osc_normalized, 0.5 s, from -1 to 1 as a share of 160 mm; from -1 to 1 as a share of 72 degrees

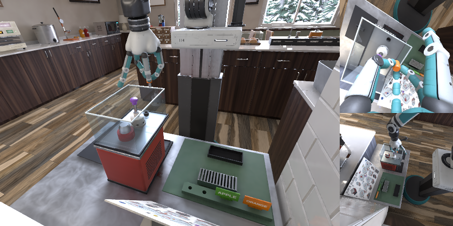R 502 -69 398, -15 -2 -99, 40 91 -9, 14, tips 0 -15 144, 89 -29 145, 9 12 145, -8 12 145, -95 -31 143. Base. Camera 976 197 576, -79 -32 -53, -35 93 -4

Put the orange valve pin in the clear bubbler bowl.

[-0.181, -0.286, -0.509, -0.003, 0.011, 0.075, 1.00, 0.000, 0.000, 0.000, 0.000, 0.000, 0.000, 0.000, 0.000, 0.000, 0.000, 0.000, 0.000, 0.000, 0.000, 0.000, 0.000, 0.000, 0.000]
